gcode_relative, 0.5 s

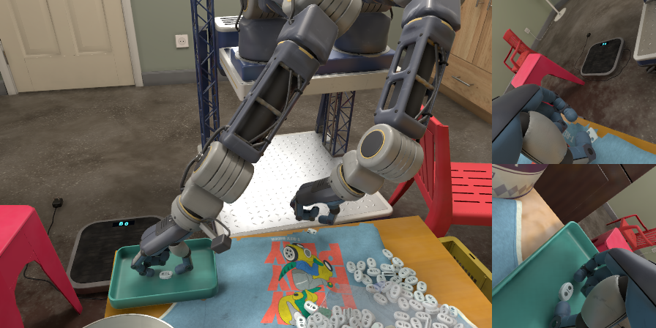R 719 -446 7, 0 0 -100, -8 -100 0, 20, tips 14 17 91, 14 62 91, 5 37 62, -9 33 56. L 671 -165 28, -5 2 -100, 58 81 -2, 9, tips 15 -24 90, 15 -55 92, 5 -36 63, -8 -34 55. Camera 1205 -411 520, -83 18 -53, 22 98 -1

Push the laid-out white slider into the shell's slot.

T1 G91 G1 X1.7 Y0.2 Z-0.2 A0.0 B0.1 C-1.0 S14.8
T1 M100 (thumb) 0.3 2.4 -1.9
T1 M100 (index) 0.0 -2.2 -0.9
T1 M100 (ring) 0.0 1.0 -0.6
T2 G91 G1 X0.5 Y-0.1 Z-15.6 A0.0 B0.1 C-0.6 S9.2
